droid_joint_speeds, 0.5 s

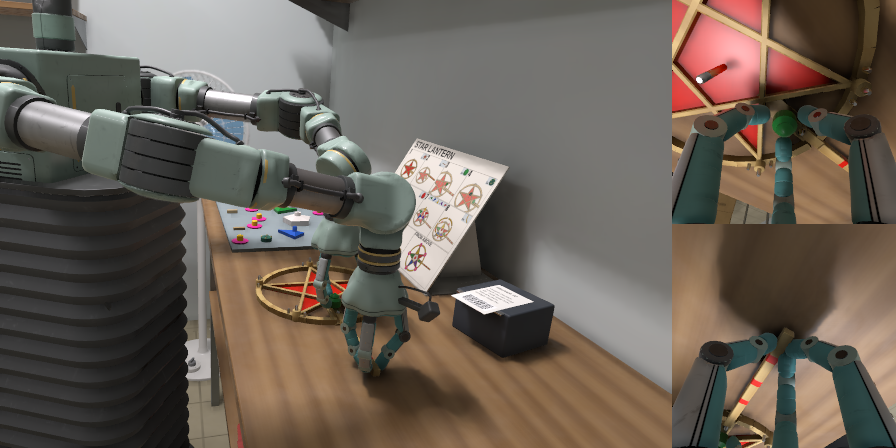R joints 86 18 -103 53 -112 92 -19, 640 -170 16, 0 0 -100, -89 -46 0, 7, tips 0 -16 146, 6 7 143, -6 7 143. L joints 89 9 -103 75 -115 91 48, 551 11 29, 0 0 -100, 99 17 0, 32, tips 0 24 146, 21 -12 146, -21 -12 146. Torso joints 322. Base. Camera 698 -838 418, -17 94 -28, 98 19 6

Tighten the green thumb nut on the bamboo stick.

[0.00, 0.00, 0.00, 0.00, 0.00, 0.00, 0.00, 1.00, 0.000, 0.000, 0.000, 0.000, 0.000, 0.000, 0.000, 0.000, 0.000, -0.12, 0.02, 0.21, 0.00, -0.25, 0.20, 1.95, 0.78, 0.000, 0.000, 0.000, 0.000, 0.000, 0.000, 0.000, 0.000, 0.000, 0.000, 0.000, 0.000, 0.000]
